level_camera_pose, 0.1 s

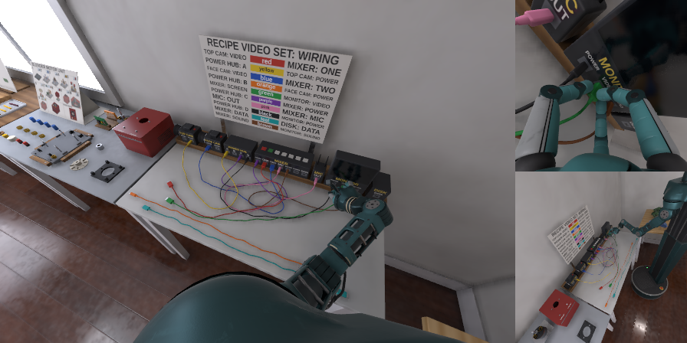R 361 654 461, 33 50 80, 90 -43 -10, 13, tips 0 -23 151, 1 1 144, -18 10 151. Base. Head -18 50. Camera 734, 0 76 65, 100 0 0
R590663365533550580590457490013t500500500i500500500m500500500 B500500500 E500500

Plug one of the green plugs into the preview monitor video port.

R590663365533550580590457490022t500501501i512507505m499501500
